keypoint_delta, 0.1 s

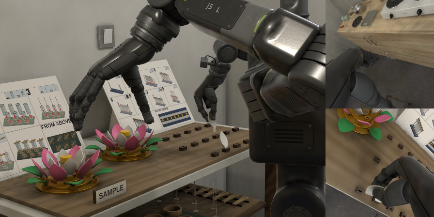R 145 363 1713, 21 96 -18, -74 27 61, 0, tips 15 39 124, 24 52 125, 6 53 125, -10 42 56, -22 42 51. L -86 187 882, 0 100 0, 98 0 18, 96, tips 15 12 123, 21 -106 124, 4 -106 125, -13 -107 122, -28 -104 102. Base. Camera 504, 0 19 98, 100 3 0

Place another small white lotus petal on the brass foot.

R497491500t501510496i499495498m500495498r500500500l501499501 L500500500500500500500500500 B500500500
